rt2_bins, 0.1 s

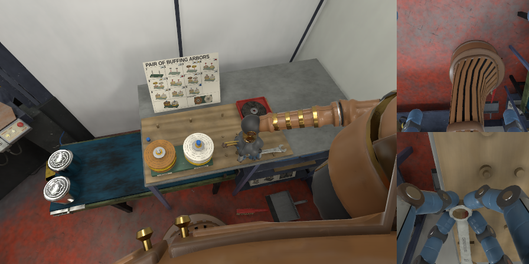R 405 -371 70, -4 -14 -99, 58 -81 9, 22, tips 0 -21 177, 17 -2 176, 1 21 177, -26 -2 179. L -32 667 359, 0 0 -100, 82 58 0, 195, tips 0 110 179, 110 0 179, 0 -110 179, -110 0 179. Base. Head -17 60. Camera 98 -19 989, 47 -15 -87, -29 -96 0

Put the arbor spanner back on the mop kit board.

0 128 128 119 129 128 130 246 128 128 128 128 128 128 128 128 128 128 128 128 128 128 128 128 128 128 0 128 128 128 128 128 128 128 128 128 128 128 128 128 128 128 128 128
